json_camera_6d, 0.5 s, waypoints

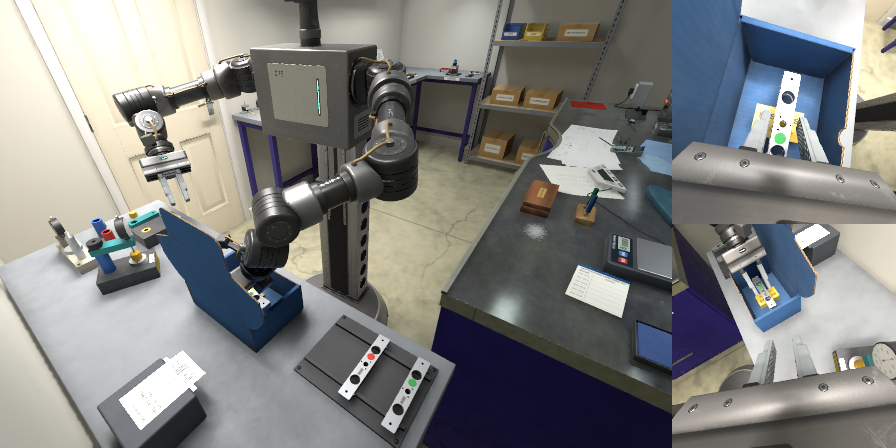R -409 -66 815, 41 91 -10, -84 33 -44, 24. L -218 152 745, -41 51 75, 60 -47 65, 37. Base. Camera 597, -3 -83 -56
{"right": {"position": [-0.409, -0.066, 0.815], "rotation": [0.361, -0.263, -0.895, -0.839, 0.327, -0.435], "gripper": 0.024}, "left": {"position": [-0.218, 0.152, 0.745], "rotation": [-0.682, -0.722, 0.114, 0.603, -0.468, 0.646], "gripper": 0.037}, "base": [0.000, 0.000, 0.000]}

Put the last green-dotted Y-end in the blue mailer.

{"right": {"position": [-0.409, -0.066, 0.815], "rotation": [0.361, -0.267, -0.894, -0.839, 0.326, -0.436], "gripper": 0.023}, "left": {"position": [-0.163, 0.117, 0.680], "rotation": [-0.759, -0.652, 0.004, 0.446, -0.515, 0.732], "gripper": 0.042}, "base": [0.000, 0.000, -0.001]}
